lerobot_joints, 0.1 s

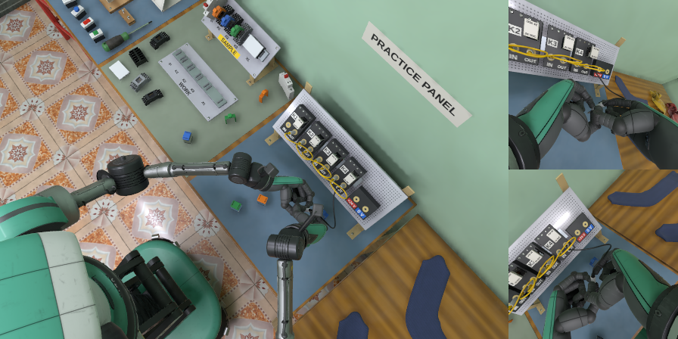R joints 72 45 -52 104 51 -86 130, 614 -149 161, 39 63 -68, 42 -77 -47, 7, tips 17 31 107, 18 63 108, 6 43 74, -10 40 66, -21 39 59. L joints 63 8 -46 78 56 -54 75, 609 -154 150, -16 -89 -43, -95 2 31, 0, tips 18 -35 106, 19 -54 108, 6 -45 63, -10 -43 56, -22 -42 51. Torso joints 217. Base. Camera 382 -212 1125, 19 23 -95, 77 -64 0
{"right_j1.pos": 71.6, "right_j2.pos": 44.9, "right_j3.pos": -52.3, "right_j4.pos": 104.1, "right_j5.pos": 50.5, "right_j6.pos": -86.2, "right_j7.pos": 129.9, "right_grip.pos": 7, "right_thumb_x.pos": 17.5, "right_thumb_y.pos": 31.1, "right_thumb_z.pos": 106.5, "right_index_x.pos": 17.7, "right_index_y.pos": 63.1, "right_index_z.pos": 107.8, "right_middle_x.pos": 6.5, "right_middle_y.pos": 43.3, "right_middle_z.pos": 74.2, "right_ring_x.pos": -9.6, "right_ring_y.pos": 40.2, "right_ring_z.pos": 66.1, "right_little_x.pos": -20.9, "right_little_y.pos": 39.4, "right_little_z.pos": 59.4, "left_j1.pos": 62.8, "left_j2.pos": 7.9, "left_j3.pos": -46.5, "left_j4.pos": 77.5, "left_j5.pos": 56.3, "left_j6.pos": -53.9, "left_j7.pos": 75.0, "left_grip.pos": 0, "left_thumb_x.pos": 18.0, "left_thumb_y.pos": -34.8, "left_thumb_z.pos": 105.9, "left_index_x.pos": 18.7, "left_index_y.pos": -54.4, "left_index_z.pos": 107.9, "left_middle_x.pos": 6.4, "left_middle_y.pos": -44.7, "left_middle_z.pos": 63.0, "left_ring_x.pos": -9.9, "left_ring_y.pos": -43.2, "left_ring_z.pos": 56.0, "left_little_x.pos": -22.0, "left_little_y.pos": -42.1, "left_little_z.pos": 50.5, "t1.pos": 217.5, "forward.pos": 0.0, "left.pos": 0.0, "turn_left.pos": 0.0}

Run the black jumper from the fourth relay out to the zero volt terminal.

{"right_j1.pos": 71.6, "right_j2.pos": 44.8, "right_j3.pos": -52.3, "right_j4.pos": 104.1, "right_j5.pos": 50.5, "right_j6.pos": -86.2, "right_j7.pos": 129.9, "right_grip.pos": 3, "right_thumb_x.pos": 17.4, "right_thumb_y.pos": 33.7, "right_thumb_z.pos": 106.5, "right_index_x.pos": 18.7, "right_index_y.pos": 58.0, "right_index_z.pos": 107.8, "right_middle_x.pos": 5.7, "right_middle_y.pos": 43.8, "right_middle_z.pos": 74.8, "right_ring_x.pos": -9.7, "right_ring_y.pos": 40.2, "right_ring_z.pos": 65.8, "right_little_x.pos": -20.7, "right_little_y.pos": 39.4, "right_little_z.pos": 59.6, "left_j1.pos": 62.8, "left_j2.pos": 7.9, "left_j3.pos": -46.5, "left_j4.pos": 77.5, "left_j5.pos": 56.3, "left_j6.pos": -53.9, "left_j7.pos": 75.0, "left_grip.pos": 0, "left_thumb_x.pos": 17.9, "left_thumb_y.pos": -39.3, "left_thumb_z.pos": 103.4, "left_index_x.pos": 19.6, "left_index_y.pos": -49.1, "left_index_z.pos": 104.8, "left_middle_x.pos": 6.4, "left_middle_y.pos": -44.3, "left_middle_z.pos": 63.5, "left_ring_x.pos": -10.0, "left_ring_y.pos": -43.4, "left_ring_z.pos": 55.9, "left_little_x.pos": -21.5, "left_little_y.pos": -41.7, "left_little_z.pos": 50.9, "t1.pos": 217.5, "forward.pos": 0.2, "left.pos": 0.0, "turn_left.pos": 0.0}
